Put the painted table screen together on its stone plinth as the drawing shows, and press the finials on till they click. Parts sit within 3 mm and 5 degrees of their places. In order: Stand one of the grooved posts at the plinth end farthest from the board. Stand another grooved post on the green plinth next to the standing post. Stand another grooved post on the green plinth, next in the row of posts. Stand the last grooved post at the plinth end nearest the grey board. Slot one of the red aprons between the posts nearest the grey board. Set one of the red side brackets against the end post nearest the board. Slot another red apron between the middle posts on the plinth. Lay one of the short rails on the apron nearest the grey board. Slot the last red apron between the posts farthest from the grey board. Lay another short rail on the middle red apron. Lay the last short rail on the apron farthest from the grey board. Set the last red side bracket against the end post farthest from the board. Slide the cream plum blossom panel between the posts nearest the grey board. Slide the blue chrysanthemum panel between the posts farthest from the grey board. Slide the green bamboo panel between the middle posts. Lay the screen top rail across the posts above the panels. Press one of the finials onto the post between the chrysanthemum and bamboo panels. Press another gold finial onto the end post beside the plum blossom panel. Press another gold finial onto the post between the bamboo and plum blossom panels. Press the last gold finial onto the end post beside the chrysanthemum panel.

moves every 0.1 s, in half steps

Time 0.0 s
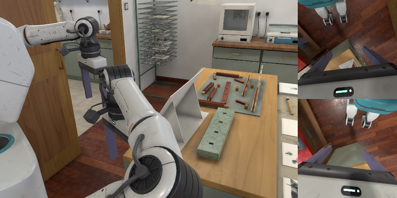C524 R483613382500600500438500579128e505558311 L452593449500600500439500579128e379539456

hold
R500496500 L500496500
R500484500e500484500 L500484500e500484500
R500470500e500468500 L500470500e500468500
R500458500e500460500 L500458500e500460500
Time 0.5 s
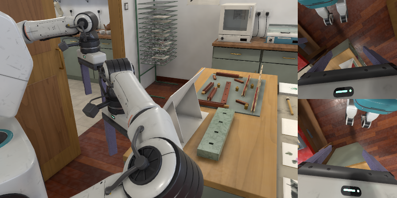C524 R483608382500600500438500579128e505554311 L452588449500600500439500579128e379535456

R500450500e498458502 L500450500e502458498
R500452500e498458502 L500452500e500458498
R500460500e500460500 L500460500e500460500
R500460500e500460500 L500460500e500460500
R500462500e500460500 L500462500e500460500
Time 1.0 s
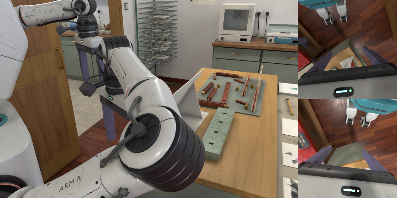C524 R483595382500600500438500579128e505543311 L452576449500600500439500579128e379524456

R500462500e500460500 L500460500e500460500
R500462500e500460500 L500462500e500460502
R500458500e500460500 L500460500e500460500
R500462500e500462500 L500464500e500462500
R500474500e502466498 L500472500e498464502
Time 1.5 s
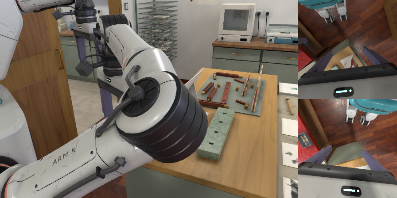C524 R483586382500600500438500579128e505532311 L452566449500600500439500579128e379513456

R500490500e502478498 Le498478504
Re502494500
hold
hold
hold
hold
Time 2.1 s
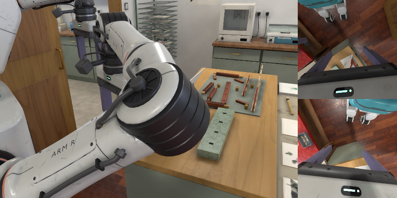C524 R483584382500600500438500579128e505529311 L452565449500600500439500579128e379510457

B500500504
B500500510
B500500518
B500500526
B500500534
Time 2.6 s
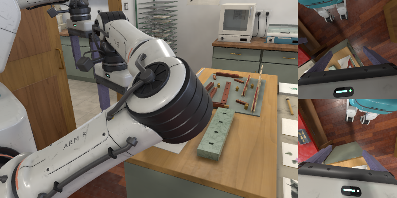C524 R481584388500600500433500575128e508529317 L446564452500600500434500575128e374510456

L498500502 B500500542
B500500548
R498500502 B500500554
B500500560
B500500565
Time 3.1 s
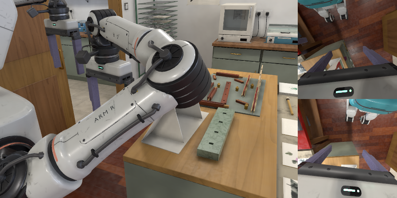C524 R473584405500600500420500559128e513529340 L425564461500600500420500559128e354510450

B500500569
B500500573
R500498500 B500500577
L498498500 B500500579
B500500580
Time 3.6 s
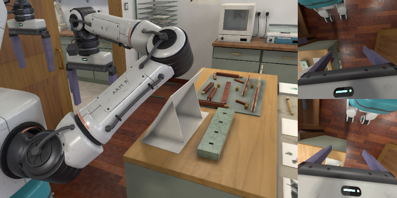C524 R457584424500600500407500537128e512529374 L396564466500600500407500537128e329510435

B500500581
R500500500 B500500581
B500500581
B500500579
B500500577
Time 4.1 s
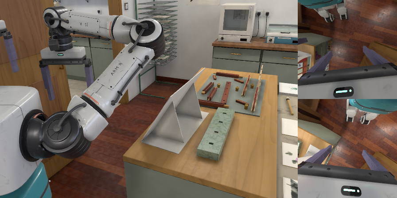C524 R430584441500600500400500503128e501529410 L359564460500600500400500503128e308510411

R500500500 B500500573
B500500569
B500500565
B500500560
L502500500 B500500555
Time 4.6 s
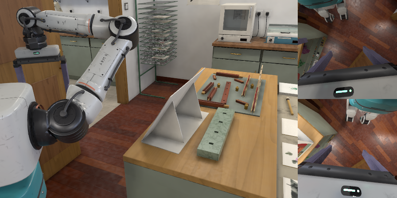C524 R408584448500600500402500478128e483529436 L334564448500600500402500478128e296510387

B500500548
B500500541
R502500500 B500500534
B500500527
B500500519
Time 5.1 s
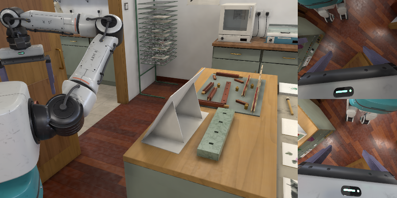C524 R395584449500600500406500465128e470529448 L322564439500600500406500465128e293510372

B500500511
R502500500 L502500502
B502500499
B506500497
B511500496
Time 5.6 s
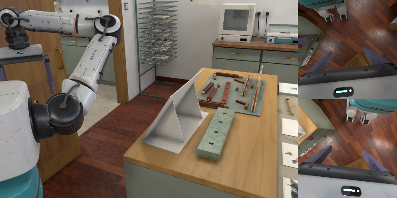C524 R394584450500600500407500464128e468529451 L321564440500600500407500464128e292510372

B514500494
B518500492
B521500491
B525500489
B528499488
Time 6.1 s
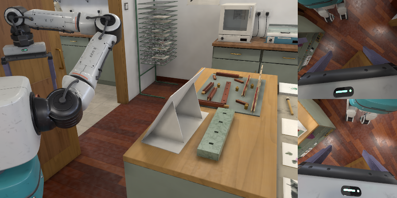C524 R393584459500600500406500467128e468529458 L320564452500600500406500467128e289510385

B532499486
B535500485
B539500483
B542499482
B545499480
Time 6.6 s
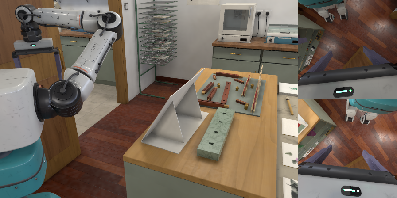C524 R393584481500600500404500473128e467529472 L319564478500600500404500474128e284510410

B548499479
B551499478
R500500500 B553499477
B556499476
L502500500 B559499475
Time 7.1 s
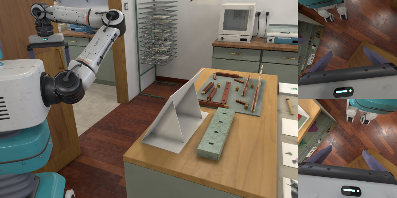C524 R395584508500600500402500482128e468529493 L321564512500600500402500482128e280510447

B561498473
B563498472
B565498472
B566498471
B568498471
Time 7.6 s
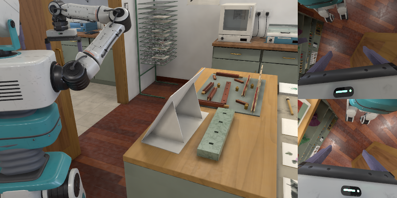C524 R399584538500600500400500492128e471529518 L327564549500600500400500492128e280510492

B570498470
B571498469
B572498468
B573498468
B573498468
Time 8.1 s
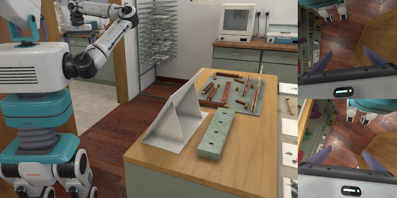C524 R410584577500600500400500505128e478529545 L340564598500600500400500505128e285510543

B574498468
B574498468
B575498468
B575498468
B574498468
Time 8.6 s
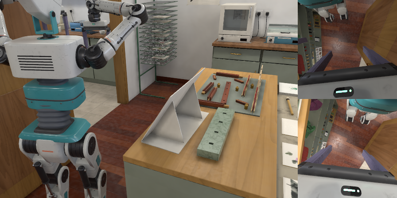C524 R425584613500600500402500518128e488529573 L358564643500600500402500518128e296510594

B573498468
B573498468
B572498468
B571498469
B570498470
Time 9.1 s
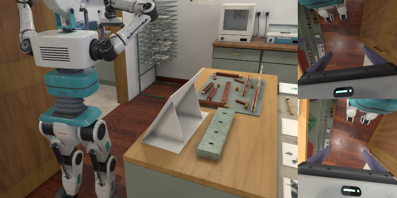C524 R442584643500600500404500528128e502529598 L378564679500600500404500529128e314510643

B569498470
B567498471
B565498472
B563498473
B561498473
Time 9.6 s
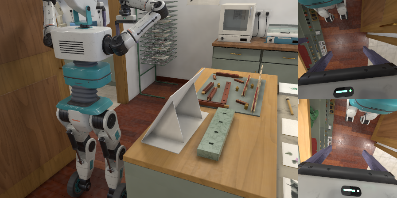C524 R463584670500600500408500539128e517529620 L403564714500600500408500539128e335510685

B559499474
B556499476
B554499477
B551499478
B548499479
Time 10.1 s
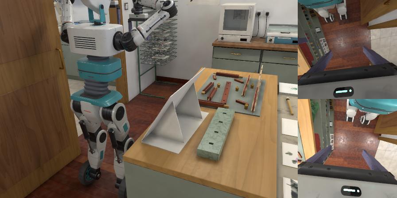C524 R484584694500600500412500548128e531529636 L429564743500600500412500548128e356510718

B545499480
B542499481
B539499483
B536500485
L498500500 B532500486
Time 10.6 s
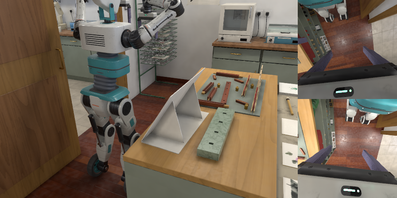C524 R498584707500600500415500553128e543529648 L446564759500600500415500553128e374510742

B529500487
B525500489
R500500500 B522500491
B518499492
B514500494
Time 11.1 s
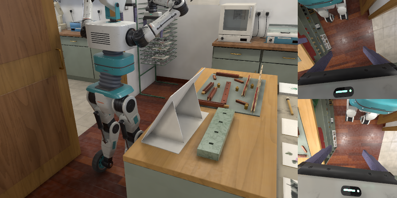C524 R508584715500600500418500557128e550529654 L458564770500600500418500557128e385510755

B510500495
B507500497
hold
B501500497
B501500492
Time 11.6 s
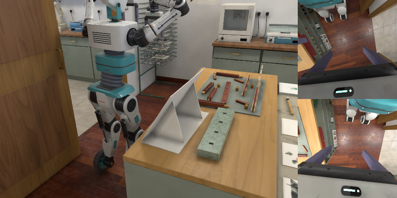C524 R510584716500600500418500558128e551529655 L461564772500600500418500558128e388510758

B502500484
B502500477
L502500500 B503500470
R500500498 L502500498 B504500464
B505500458
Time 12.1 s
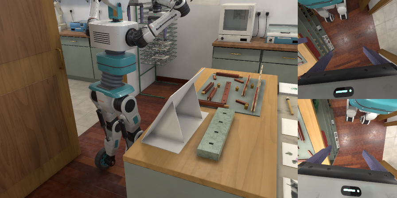C524 R516584708500600500425500567128e551529645 L474564769500600500426500567128e398510763

B505500452
B505500446
R500500498 B506499441
B507499436
B507500432
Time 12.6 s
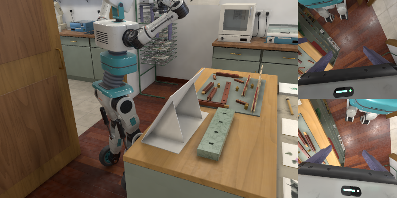C524 R526584691500600500442500582128e546529622 L498564759500600500442500582128e422510770

B507500428
B508499425
L500500498 B508499423
R502500498 B508500421
B508500419
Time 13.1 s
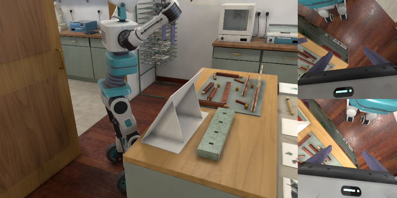C524 R532584665500600500469500595128e531529594 L526565739500600500469500595128e456510771

B508499418
B509499417
B509499418
B508499419
B508500421
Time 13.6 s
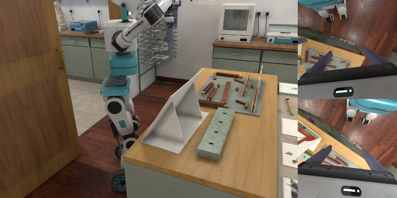C524 R530584637500600500500500600128e507529569 L547565709499600500500500600128e491510762

B508500423
B508499425
B507499428
B507500433
B506500437
